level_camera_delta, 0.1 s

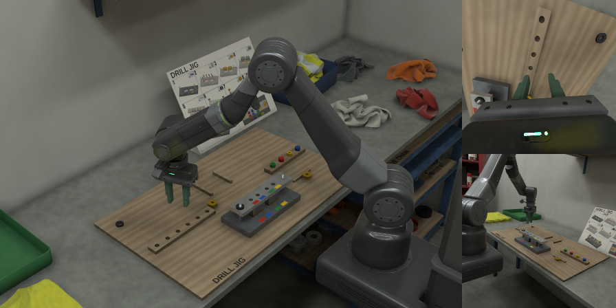R -149 1057 1371, 1 100 0, -93 1 37, 38. Base. Camera 1163, 0 55 84, 100 0 0

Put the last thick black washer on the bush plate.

R448509501500500501500 B500500500
